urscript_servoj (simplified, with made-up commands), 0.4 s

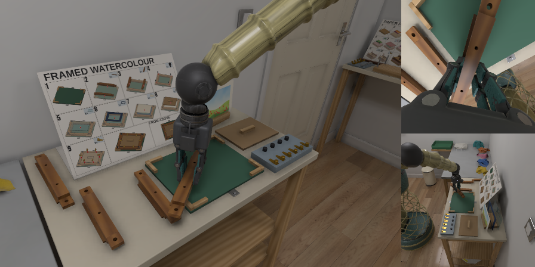R joints 118 21 48 108 110 53 -56, 682 -12 885, 0 3 -100, -81 -59 -2, 27. Torso joints 626. Camera 289 323 1316, 63 -58 -52, -65 -76 5
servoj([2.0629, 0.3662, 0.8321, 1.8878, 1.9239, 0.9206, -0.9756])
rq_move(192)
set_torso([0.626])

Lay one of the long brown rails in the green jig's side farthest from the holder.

servoj([2.1569, 0.4691, 0.6974, 1.9955, 1.9241, 0.8471, -0.5152])
rq_move(253)
